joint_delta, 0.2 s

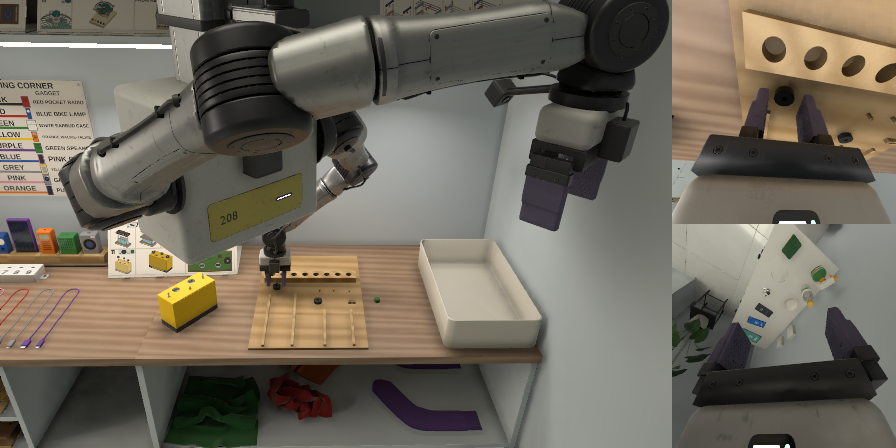R joints 122 0 -104 54 -56 98 -128, 579 31 723, 0 0 -100, 0 100 0, 94. L joints -40 51 -87 86 -54 -49 86, -297 340 42, 0 0 -100, 70 72 0, 37. Torso joints 586. Base. Camera 735 -486 944, -60 64 -47, 72 69 2

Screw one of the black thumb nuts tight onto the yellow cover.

L510487497476501510507500 B500500500
